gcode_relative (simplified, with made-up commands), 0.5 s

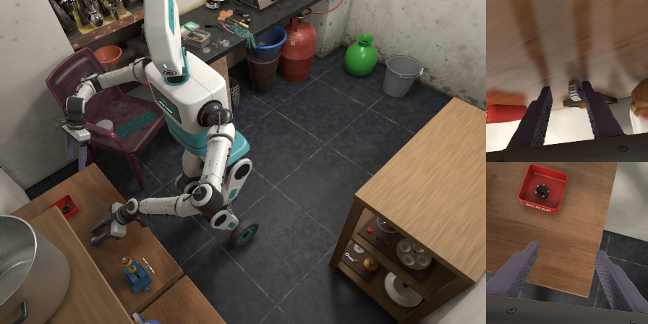R 539 -158 977, 45 7 -89, 17 -99 0, 82. L 639 136 867, 73 -39 -56, 46 89 0, 44. Base. Camera 516 990 2040, -36 -50 -79, -77 64 -5

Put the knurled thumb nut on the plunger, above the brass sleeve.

T2 G91 G1 X-5.3 Y3.5 Z15.5 A0.0 B0.0 C10.5 S43.6
